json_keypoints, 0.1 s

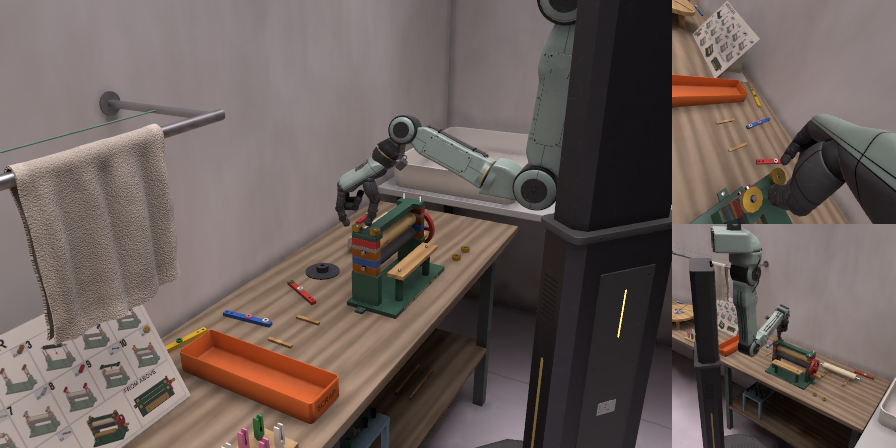R 369 362 249, 0 -1 -100, 38 93 -1, 21, tips 20 29 149, 20 84 150, 8 53 90, -13 48 80. Base. Camera -1038 856 866, 88 -27 -39, -31 -95 -3
{"arm": {"points": [369.5, 362.2, 368.6, 361.8, 342.7, 248.8, 377.1, 380.4, 248.5], "thumb": [19.6, 28.5, 148.6], "index": [20.3, 83.8, 149.9], "middle": [8.1, 52.8, 89.6], "ring": [-13.5, 48.2, 79.9]}, "base": [0.0, 0.0, 0.000]}

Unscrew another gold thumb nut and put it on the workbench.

{"arm": {"points": [369.4, 361.8, 355.5, 361.8, 342.8, 235.6, 377.2, 380.6, 235.5], "thumb": [19.6, 28.2, 148.6], "index": [20.2, 84.1, 149.3], "middle": [8.1, 52.9, 89.8], "ring": [-13.5, 48.1, 80.4]}}
